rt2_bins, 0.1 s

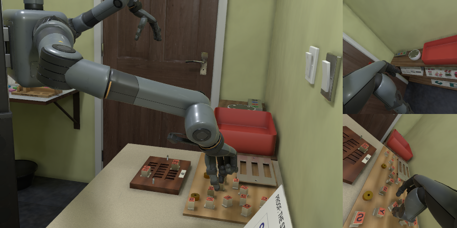R 367 -662 80, 11 -13 -99, 92 40 5, 16, tips 17 24 123, 25 69 125, 6 44 75, -13 40 67. L 588 148 414, 0 0 -100, -100 0 0, 96, tips 17 13 122, 29 -106 123, 6 -107 125, -18 -107 121. Camera -250 -1318 506, 54 80 -26, 83 -55 5

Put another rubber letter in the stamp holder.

0 135 110 127 125 128 98 213 128 128 128 128 128 128 128 128 128 128 128 128 128 128 128 128 128 128 0 128 128 128 128 128 128 128 128 128 128 128 128
